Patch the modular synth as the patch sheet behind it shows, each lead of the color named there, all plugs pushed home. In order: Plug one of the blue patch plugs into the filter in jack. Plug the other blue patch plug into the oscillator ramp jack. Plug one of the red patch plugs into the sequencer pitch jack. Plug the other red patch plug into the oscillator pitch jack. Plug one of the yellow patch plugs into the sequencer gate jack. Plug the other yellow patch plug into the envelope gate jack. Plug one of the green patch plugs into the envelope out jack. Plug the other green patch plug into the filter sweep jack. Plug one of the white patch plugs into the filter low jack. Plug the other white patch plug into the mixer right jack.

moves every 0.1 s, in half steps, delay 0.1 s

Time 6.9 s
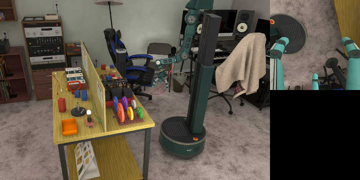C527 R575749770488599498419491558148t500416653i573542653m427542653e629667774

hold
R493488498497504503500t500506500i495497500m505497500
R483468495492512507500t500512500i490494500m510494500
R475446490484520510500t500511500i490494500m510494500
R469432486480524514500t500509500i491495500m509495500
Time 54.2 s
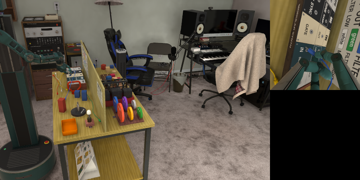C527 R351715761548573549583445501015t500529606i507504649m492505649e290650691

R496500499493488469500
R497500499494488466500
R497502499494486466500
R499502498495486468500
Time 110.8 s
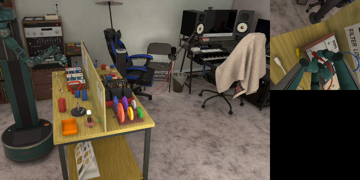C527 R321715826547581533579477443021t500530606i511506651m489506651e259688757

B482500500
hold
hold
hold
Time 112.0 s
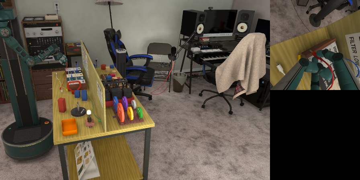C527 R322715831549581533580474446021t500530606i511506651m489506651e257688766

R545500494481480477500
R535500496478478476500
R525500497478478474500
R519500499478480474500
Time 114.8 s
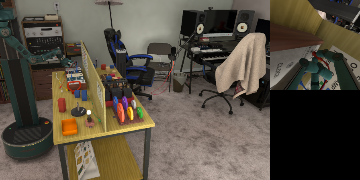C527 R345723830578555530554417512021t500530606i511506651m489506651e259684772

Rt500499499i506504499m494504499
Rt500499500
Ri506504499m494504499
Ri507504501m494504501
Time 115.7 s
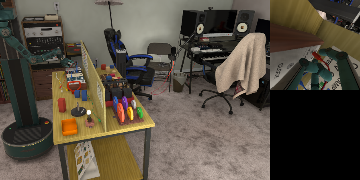C527 R345724830578555530554417512031t500529603i518511652m482511652e259684772

Rt500500501
Rt500500502
hold
R501498502t500500502
R505492502
R508484504
R510480503
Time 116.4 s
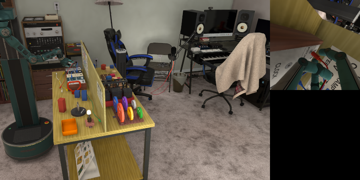C527 R346722830578555530554417512030t500529606i518510652m483510652e260684773

R508482504
R505490502
hold
R500500500
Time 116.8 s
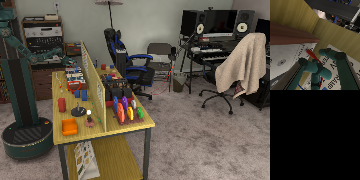C527 R347720831578555530554417512030t500529606i518510652m483510652e261683774

hold
Ri493496501m507496501
Ri486492493m514492493
Ri486492493m514492493
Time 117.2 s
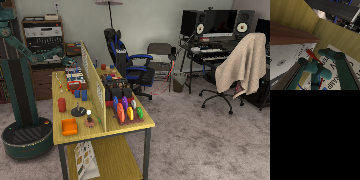C527 R347720831578555530554417512025t500529606i515508653m486508653e261682774

Ri487492492m513492492
Ri487493491m513493491
Ri487493491m513493491
Ri487493490
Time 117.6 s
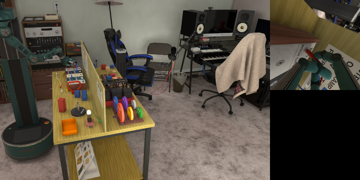C527 R348719831578555530554417512012t500529606i505503648m494504648e261682774

Rt500500497i488493490
Ri488493490
hold
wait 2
R492508496
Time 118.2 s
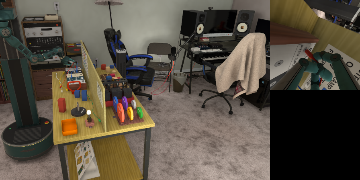C527 R348719831578555530554416512010t500529603i503502646m494503648e262682774

R492514496
R492518496
R492524496t500500503
R492530496t500500502
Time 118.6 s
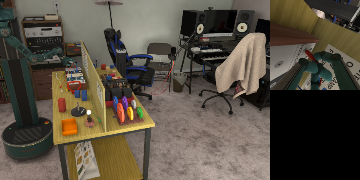C527 R348720831579554530553416511010t500529604i503502646m494503648e261682774

R492534496t500500499
R492540495
R492544495
R489540493
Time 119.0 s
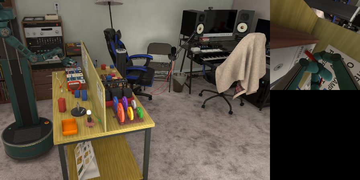C527 R349721831579552531552415511010t500529603i503502646m494503647e262682774

hold
hold
hold
hold
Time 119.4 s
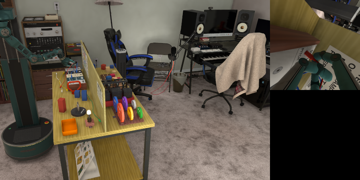C527 R348722831579553531552415511010t500529603i503502646m494503647e261682774

hold
hold
hold
Rt500499499
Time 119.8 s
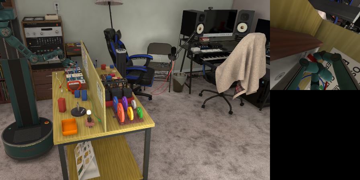C527 R348725831578555530554417512011t500529603i504502646m493504648e261683774

hold
hold
Rt500500501
hold
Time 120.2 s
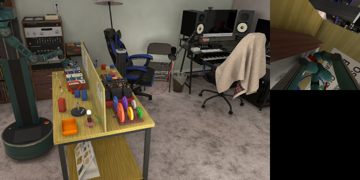C527 R348725831578555530554417512011t500528602i504502646m493504648e261683774

R494494496t500501502
R496486495t500501502
R497482497t500501502
R497484497
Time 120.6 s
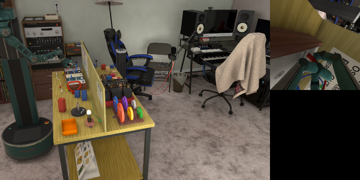C527 R347724831578555530554417512011t500529605i504502646m493504648e261683773

R497490497t500499498
hold
hold
hold
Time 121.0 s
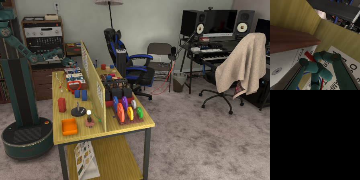C527 R347722831578555530554417512011t500528603i504502646m493504648e261683774

Ri504502504m496502503
Rt500501501i512507506m489506504
hold
Rt500501502i510506503m492505502
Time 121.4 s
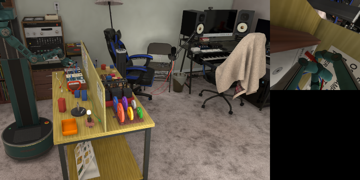C527 R347722830578555530554417512020t500529604i510506650m487508651e261683773

Rt500500502i506504501
Rt500500501i504502501
Rt500499498
hold
hold
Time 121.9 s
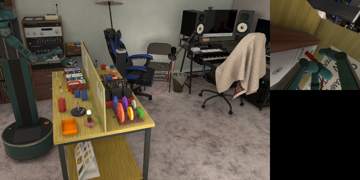C527 R347722830578555530554417512031t500529604i518511653m481511653e261683773

hold
R483484494
R461470487t500501501
R440462477
